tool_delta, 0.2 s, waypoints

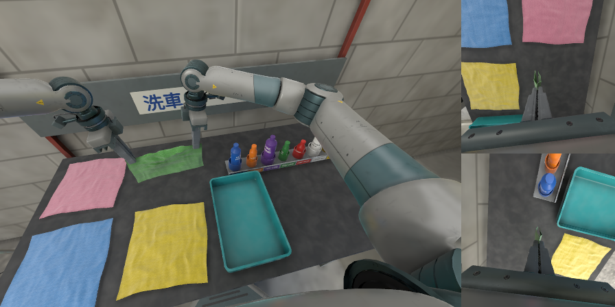R -131 478 474, -14 99 -4, 32 1 -95, 2. L -349 479 401, 13 99 5, -32 -1 95, 2. Base. Head -12 48. Camera 685, 0 75 67, 100 0 0

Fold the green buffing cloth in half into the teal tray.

R517540493498501495498 L482451498500500495498 B500500500
